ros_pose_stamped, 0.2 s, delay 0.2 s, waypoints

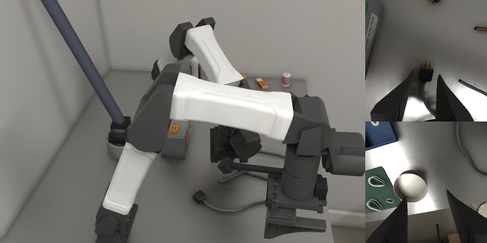R 397 -294 922, 3 -2 -100, 4 100 -2, 75. L 294 26 829, -5 29 -95, 99 13 -1, 45. Camera 328 -776 1532, -15 77 -61, 99 17 -4
right_pose: {position: {x: 0.3971, y: -0.2941, z: 0.9218}, orientation: {x: 0.022, y: 1.000, z: -0.009, w: 0.015}}
right_gripper: {position: 0.0750}
left_pose: {position: {x: 0.2944, y: 0.0258, z: 0.8293}, orientation: {x: -0.654, y: -0.741, z: -0.097, w: 0.116}}
left_gripper: {position: 0.0452}

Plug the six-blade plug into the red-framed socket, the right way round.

left_pose: {position: {x: 0.2945, y: 0.0253, z: 0.8248}, orientation: {x: -0.655, y: -0.741, z: -0.094, w: 0.114}}
